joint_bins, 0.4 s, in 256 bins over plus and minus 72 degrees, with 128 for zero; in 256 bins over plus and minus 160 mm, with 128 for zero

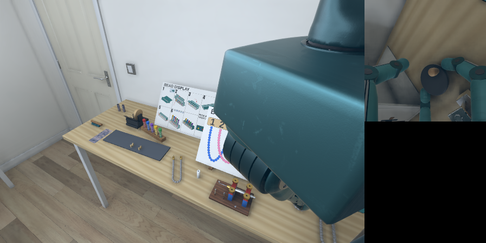R joints 82 36 38 95 -38 76, 294 -605 32, 47 -44 -76, -56 52 -65, 60, tips 0 -38 152, 33 19 153, -34 20 152. Torso joints 740. Base. Camera -87 198 738, 79 -27 -56, -34 -94 -3

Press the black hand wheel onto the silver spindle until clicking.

128 128 128 128 128 128 94 128 132 128 129 129 128 127 129 128 128 128 128 128
